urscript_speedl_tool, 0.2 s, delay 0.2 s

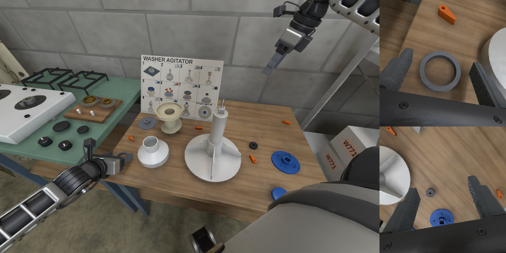R 289 202 495, -19 97 17, 68 0 73, 66. L -283 486 319, 9 62 78, 99 -1 -11, 78. Base. Camera 514, 0 71 71, 100 0 0

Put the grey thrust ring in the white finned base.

speedl(in_tool([0.000, 0.000, 0.000, 0.00, 0.00, 0.00]), a=5) # right
rq_move(101) # right
speedl(in_tool([-0.001, 0.001, 0.002, 0.00, 0.00, 0.00]), a=5) # left
rq_move(74) # left
set_base([0.000, 0.000, 0.00])
